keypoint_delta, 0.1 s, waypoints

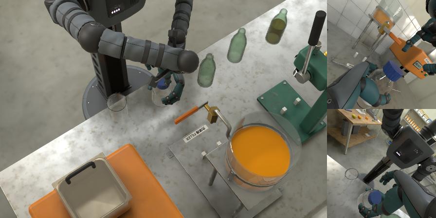R -3 1187 684, 0 100 0, -62 0 79, 64, tips 15 7 124, 24 86 125, 6 86 125, -10 40 66, -21 39 59. L -1 1313 680, -69 21 -69, -71 0 71, 49, tips 15 -10 124, 20 -73 125, 4 -75 125, -12 -79 121, -27 -81 109. Camera 2271, 1 90 43, 100 -1 0

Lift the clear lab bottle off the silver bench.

R509501507491501499509501501t500501500i500500500m500501500r500500501l500500500 L498500501511501489492501509t500468495i500521494m500513496r500504499l500501500
